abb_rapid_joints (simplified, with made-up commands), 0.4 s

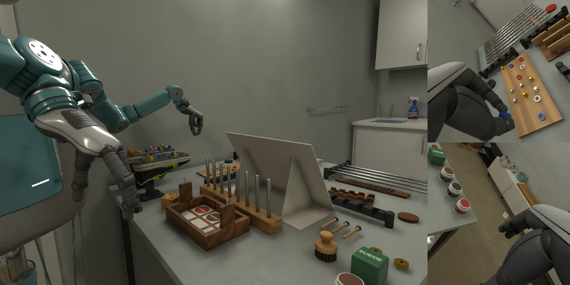R joints 102 16 -98 120 -123 92 -74, 409 -5 274, 0 0 -100, 100 0 0, 96, tips 15 -12 123, 21 106 124, 4 106 125. L joints -44 45 85 91 46 -79 21, 99 783 250, 0 1 -100, -31 -95 -1, 2, tips 15 -34 125, 16 -58 125, 7 -44 65. Torso joints 376. Base. Camera 711 -229 416, -45 87 -18, 89 45 -4
T_ROB_R: MoveAbsJ [101.5,15.5,-97.8,120.3,-122.7,91.5,-73.7], v10, fine, tool0;
T_ROB_R: g_MoveTo 96.0;
T_ROB_R: Set_thumb [15.0,-12.0,123.1];
T_ROB_R: Set_index [21.2,105.6,124.3];
T_ROB_R: Set_middle [4.0,106.3,125.3];
T_ROB_L: MoveAbsJ [-44.1,44.5,85.0,90.8,45.9,-78.9,20.7], v10, fine, tool0;
T_ROB_L: g_MoveTo 1.9;
T_ROB_L: Set_thumb [15.4,-34.4,124.5];
T_ROB_L: Set_index [16.1,-58.3,125.5];
T_ROB_L: Set_middle [6.6,-44.1,64.7];
Set_torso [376.2];
Set_base [0.0,0.0,0.0];

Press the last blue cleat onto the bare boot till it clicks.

T_ROB_R: MoveAbsJ [101.6,15.3,-97.8,120.2,-122.7,91.6,-73.6], v200, fine, tool0;
T_ROB_L: MoveAbsJ [-44.1,44.7,84.9,90.3,45.9,-78.8,20.5], v200, fine, tool0;
T_ROB_L: g_MoveTo 0.2;
T_ROB_L: Set_thumb [16.1,-41.3,122.4];
T_ROB_L: Set_index [16.9,-52.0,123.8];
T_ROB_L: Set_middle [6.6,-44.1,64.8];
Set_base [29.9,-78.8,3.5];
